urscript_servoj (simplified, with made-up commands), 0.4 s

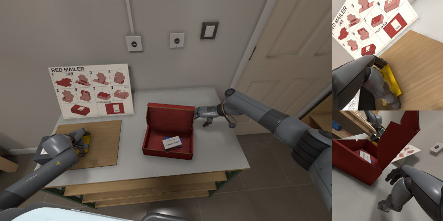R joints 55 35 -67 53 130 -53 -88, 615 -93 855, 2 26 -96, 8 96 26, 62, tips 17 8 124, 27 86 125, 6 86 125, -16 86 121. L joints -24 56 -14 104 10 -40 55, 415 481 823, -2 8 -100, -95 -32 0, 96, tips 17 10 123, 29 -107 123, 6 -108 124, -18 -105 121. Torso joints 765. Base. Head 9 50. Camera 126 11 1515, 64 10 -76, 15 -99 0
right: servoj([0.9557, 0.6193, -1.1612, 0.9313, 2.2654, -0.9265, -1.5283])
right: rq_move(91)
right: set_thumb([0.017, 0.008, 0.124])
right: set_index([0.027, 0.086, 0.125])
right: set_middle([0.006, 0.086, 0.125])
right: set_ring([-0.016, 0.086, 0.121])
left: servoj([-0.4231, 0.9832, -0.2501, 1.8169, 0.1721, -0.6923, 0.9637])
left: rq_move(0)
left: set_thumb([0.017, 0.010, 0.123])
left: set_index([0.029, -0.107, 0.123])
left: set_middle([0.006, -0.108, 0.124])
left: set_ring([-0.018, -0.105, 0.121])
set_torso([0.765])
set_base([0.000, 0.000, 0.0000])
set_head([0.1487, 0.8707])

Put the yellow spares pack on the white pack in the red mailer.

right: servoj([0.9561, 0.6176, -1.1604, 0.9279, 2.2655, -0.9282, -1.5293])
right: set_index([0.028, 0.086, 0.125])
right: set_ring([-0.017, 0.086, 0.121])
left: servoj([-0.3957, 0.9548, -0.2733, 1.8326, 0.1446, -0.7371, 0.9722])
left: rq_move(35)
left: set_thumb([0.017, 0.001, 0.125])
left: set_index([0.029, -0.099, 0.125])
left: set_middle([0.006, -0.101, 0.125])
left: set_ring([-0.018, -0.102, 0.122])
set_base([0.000, 0.000, 0.0004])
set_head([0.1472, 0.8707])
